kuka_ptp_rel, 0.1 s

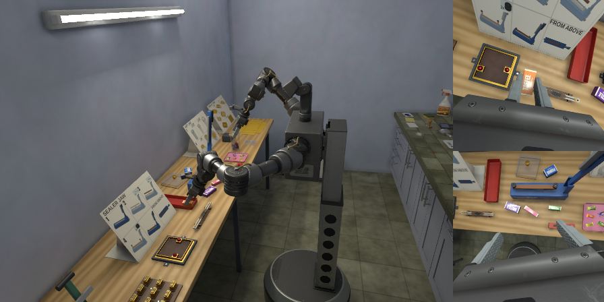R joints 132 27 -102 128 -71 5 -3, 489 -138 366, 46 13 -88, 28 -96 0, 110. L joints 97 63 -94 111 -71 -22 -40, 580 426 209, 54 5 -84, 10 -99 0, 23. Torso joints 761. Base. Camera -58 1616 1076, 30 -86 -41, -95 -30 -6

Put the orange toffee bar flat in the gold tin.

R: PTP_REL {A1 0.00, A2 0.11, A3 -0.01, A4 0.06, A5 0.01, A6 -0.02, A7 -0.04}
L: PTP_REL {A1 -2.13, A2 1.30, A3 -0.33, A4 -1.23, A5 3.14, A6 -0.22, A7 -3.82}
L: GRIP(13.3)
